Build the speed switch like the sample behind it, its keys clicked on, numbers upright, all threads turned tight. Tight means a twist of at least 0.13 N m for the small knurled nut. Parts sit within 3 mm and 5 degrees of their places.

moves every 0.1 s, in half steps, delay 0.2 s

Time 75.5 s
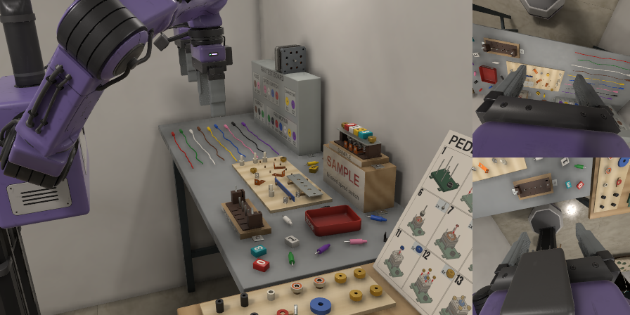C520 R483559487500600500529500404094e455512408 L464556563500600500471500596094e393511606

hold
B502500495
B507500481
B513500462
R505502497 L505502497 B519499445
L507502496 B522499435
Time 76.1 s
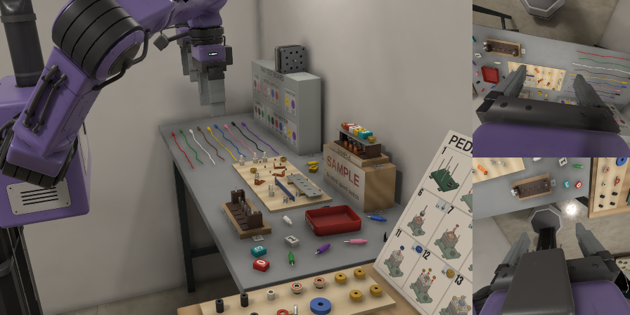C520 R483559485500600500526500403094e454512407 L467556561500600500474500597094e396511606

R504502495 L505500495 B524499432
B522499436
B519499445
B513499461
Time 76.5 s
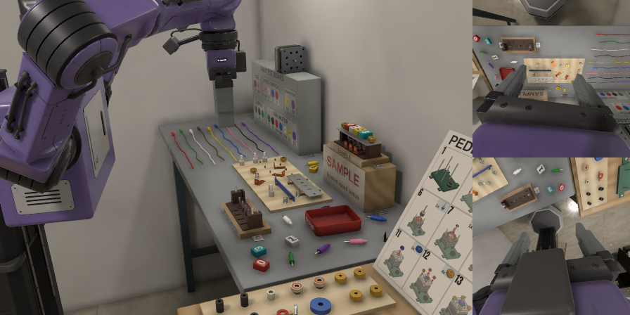C520 R489559469500600500511500401094e447512397 L485556548500600500489500599094e423511603

B507500481
R497498503 L495500503
R496498505 L495500505
hold
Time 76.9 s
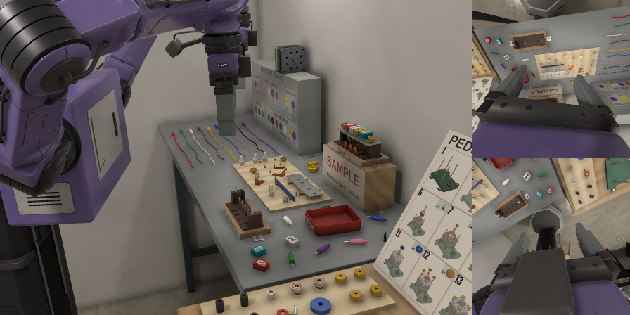C520 R491559457500600500499500400094e441512391 L497556535500600500501500600094e442511598

hold
L502500499
hold
hold
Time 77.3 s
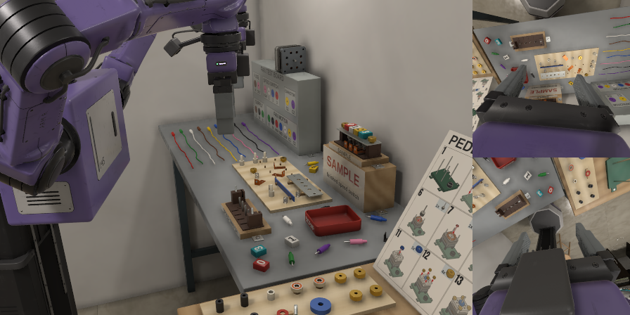C520 R491559458500600500499500400094e441512391 L496556536500600500501500600094e441511599

hold
R500500492500510500500 L503512511500490500460
R502500478500520500500 L511526522500478500460
R504500464500532500500 L517542536500466500460
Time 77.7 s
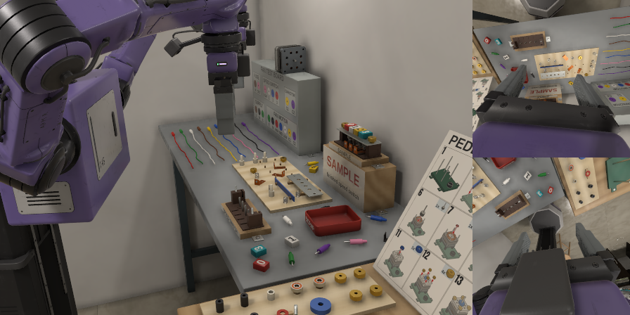C520 R491559458500600500499500400094e441512391 L496556536500600500501500600094e441511599

R503500457500540500500 L521552543500458500460
R504500455500546500500 L524556550500454500464
R502500453500548500500 L524558550500452500500
R505500452500548500500 L526558551500452500500
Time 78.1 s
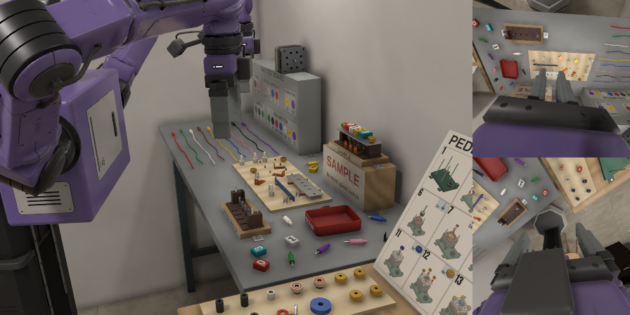C520 R492559452500600500480500402094e439513388 L499563542500600500480500598016e441514602

R503500451500546500500 L524560550500452500500
R503500451500546500500 L523560552500452500500
R503500451498546499500e485518477 L523558552500450500500
R505498452498546499500e490524475 L524558550500450500500
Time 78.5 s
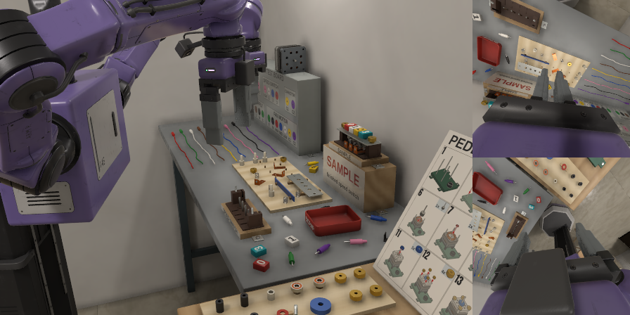C520 R492559444500600501453501412094e436515384 L503574551500600500453500588016e441520607

R504500454500544500500 L526558551500450500500
R505500460500538500500 L526558551501452498500
R503500468500530500500 L526558551501452498500
R501498482498518499500 L523558552501452498500
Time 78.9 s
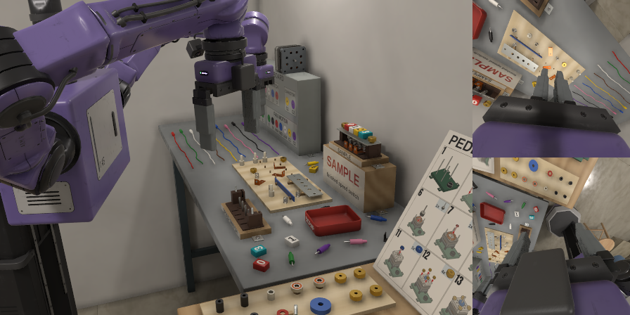C520 R493559436500600500433500426094e433519379 L507583559499600499431500573016e441525611

L523558552500452500500
L523560552500452500500
L526560551500452500500
L526564551502452501500
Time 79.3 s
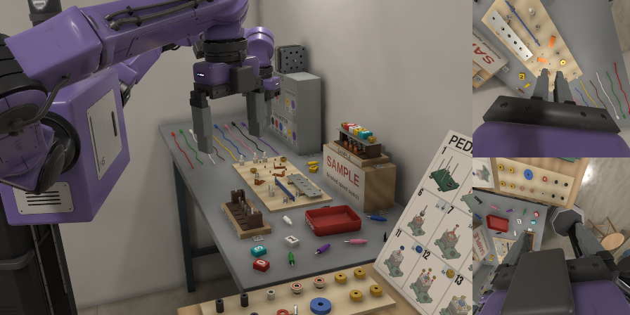C520 R493559432501600500423500436094e432520377 L511594569500600499411500546016e441530614

L524568550502452501500
L524578550500452500500
L522586548501454498500
L519588538501464498500
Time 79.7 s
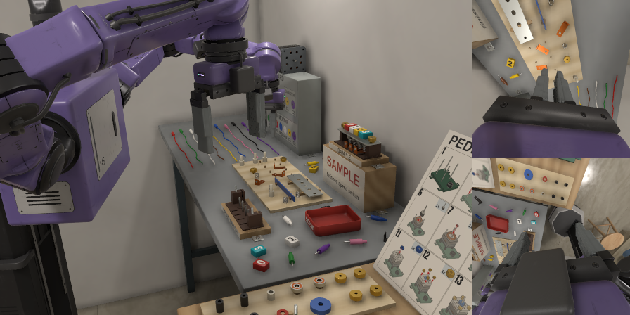C520 R494559432501600500423500436094e432520377 L516606578499600500402500519016e442535616

L512578526501476498500
L505550512
L501522504
hold
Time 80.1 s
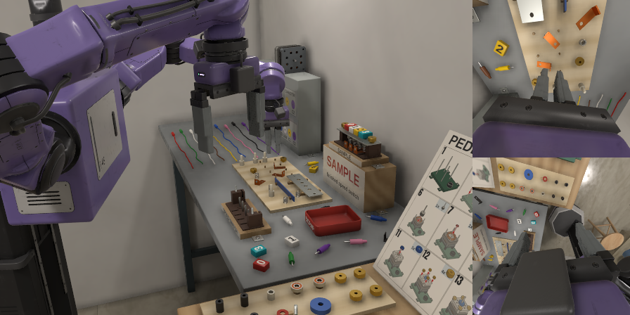C520 R494559432501600500423500436094e432520377 L519621584500600500400500498016e445540616

L500498500500500500500
hold
hold
hold
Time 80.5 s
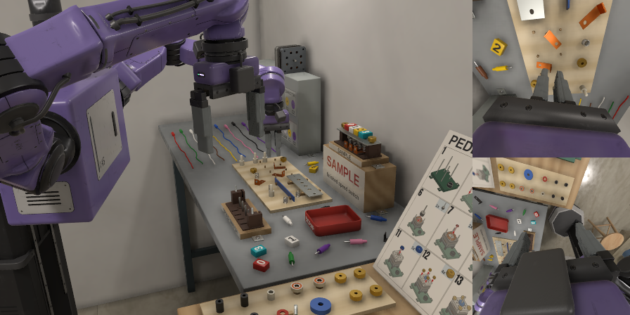C520 R494559432501600500423500436094e432520377 L519622585500600500400500497016e445542617

hold
L501518498
L501536498
L501548498
L500542500
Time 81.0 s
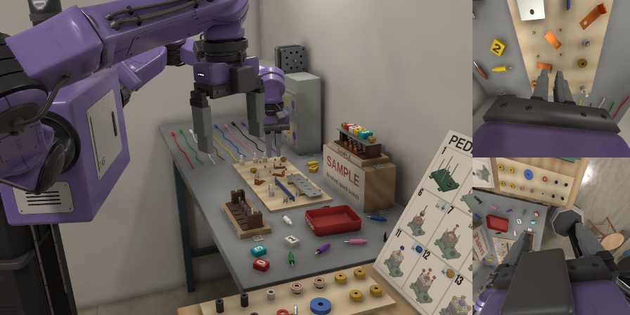C520 R493559432501600500423500436094e432520377 L519623585500600500400500497016e445542616

L500526500
L500512500
hold
hold
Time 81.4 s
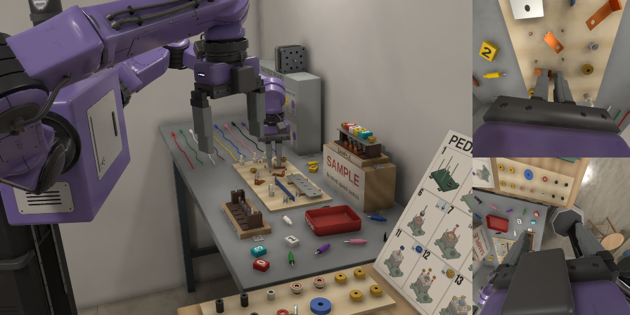C520 R494559432501600500423500436094e432520377 L519630585500600500400500497016e447544616

hold
L500500500500498500484
hold
hold
hold
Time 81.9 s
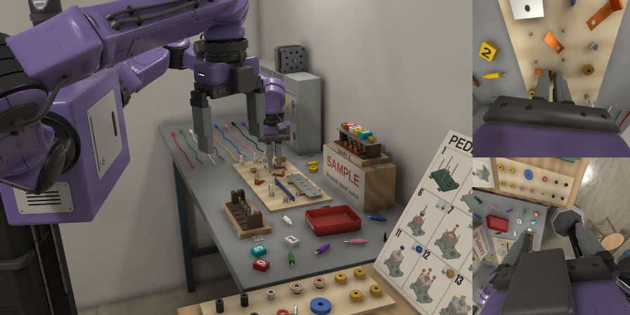C520 R494559432501600500423500436094e432520377 L519630584500600500400500497001e447544616

L500492500
L500476500
L498448493
L491418481
L481406457500496500500
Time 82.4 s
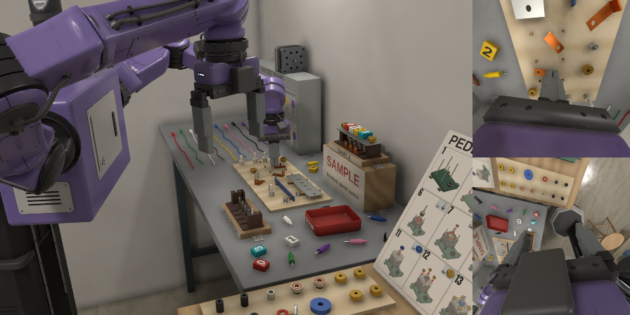C520 R494559432501600500423500436094e432520377 L519629584500600500400500496001e447544616

L468416427500492500500
L458440402500490500500
L453466385499488502500
L450484379499488502500
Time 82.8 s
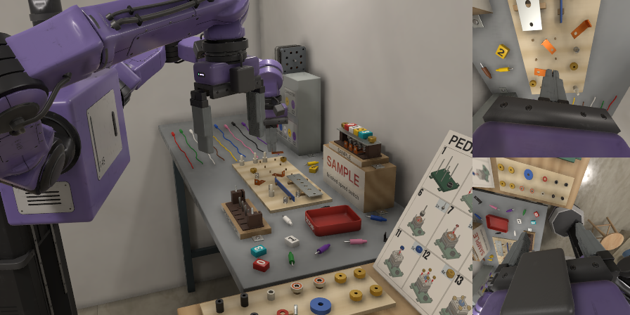C520 R494559432501600500423500436094e432520377 L516615578501600500400501494001e444539616

L449496376499488502500
L447500376500488500500
L447500376500488500500
L447500376498488499500
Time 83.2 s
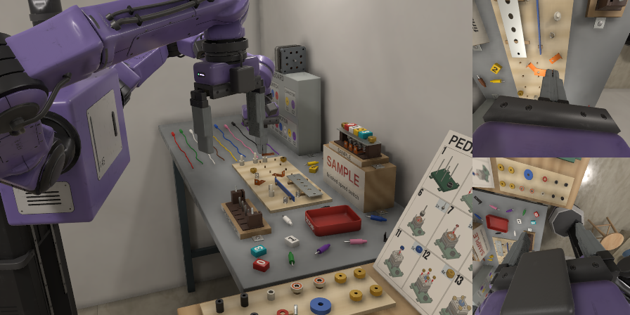C520 R494559432501600500423500436094e432520377 L508610558500600500401500487001e448534612

L447500374498488499500
L447502374498488501500
L447504374498488501500
L452514381498488501500
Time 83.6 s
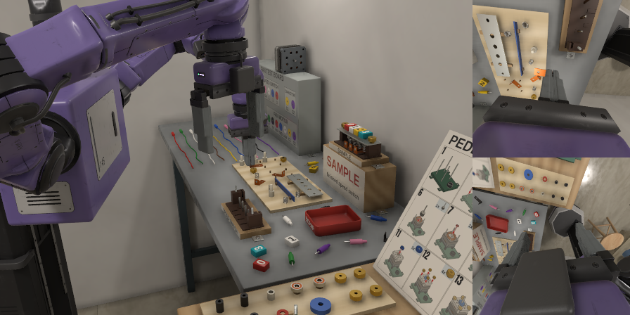C520 R494559432501600500423500436094e432520377 L499610536501600501402501480001e455530603

L454528388498488499500
L464540413498490499500
L479546449
L493538479
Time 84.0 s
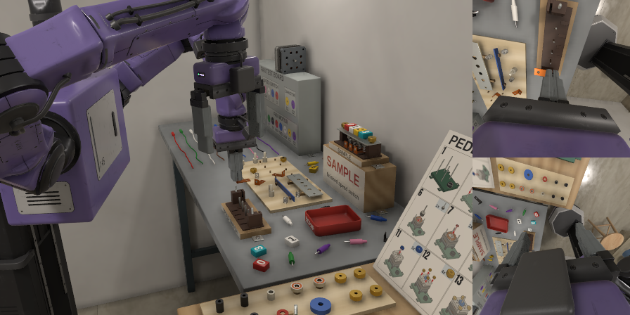C520 R494559432501600500423500436094e432520377 L491612515500600501404500473001e465528590

R499500502 L501524496
L502510501
hold
hold
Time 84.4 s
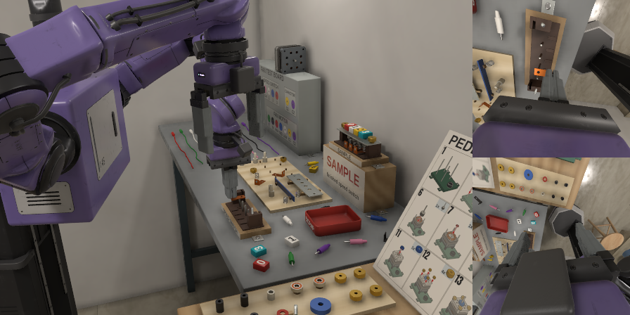C520 R494559432501600500423500436094e432520377 L488619509500600500404500471001e470531584

hold
hold
hold
hold
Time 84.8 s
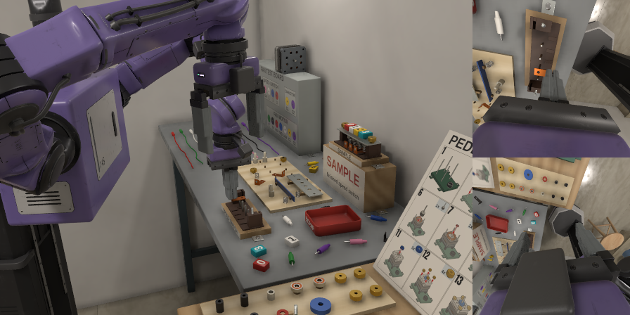C520 R494559432501600500423500436094e432520377 L488619509500600500404500471001e470531584

hold
L500504500
L501508498
L501514498500502500500
L501518498
L500524500
L500530500
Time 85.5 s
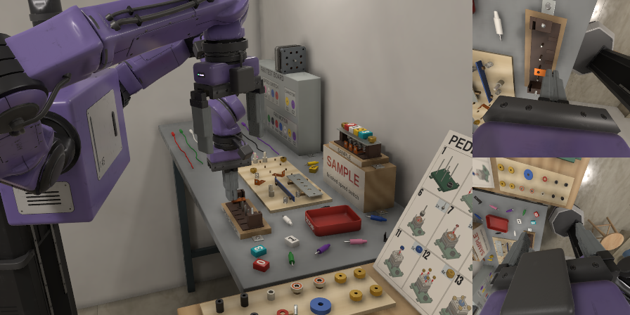C520 R494559432501600500423500436094e432520377 L488620509500600500404500471001e470532584

L499534502
L499534502
L500524500
L500510500
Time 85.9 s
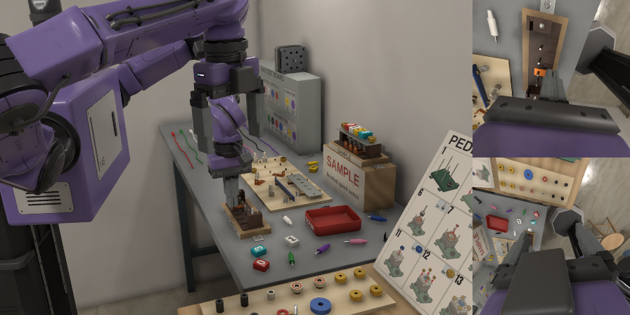C520 R494559432501600500423500436094e432520377 L489625509500600500404500471001e472534583

hold
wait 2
L500502500500500500512
hold
hold
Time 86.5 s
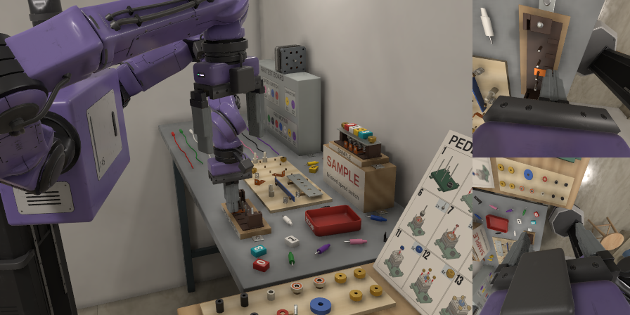C520 R494559432501600500423500436094e432520377 L489628509500600500404500471001e472535582

hold
hold
hold
L500478500
L500438500
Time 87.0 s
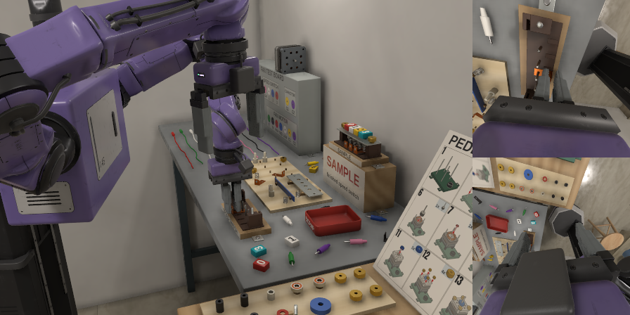C520 R494559432501600500423500436094e432520377 L489628509500600500404500471013e472535582

L506414516500492500500
L516418548500480500500
L526444578499468502500
L536470597499460502500
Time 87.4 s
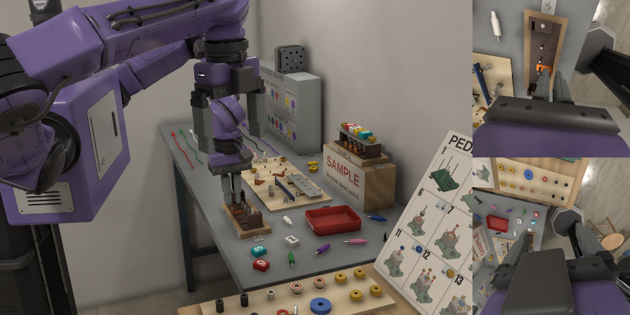C520 R494559432501600500423500436094e432520377 L489620509501600500404501471013e470532584

L538488604499458502500
L537496606502456501500
L537500606502456501500
L537504606502456499500
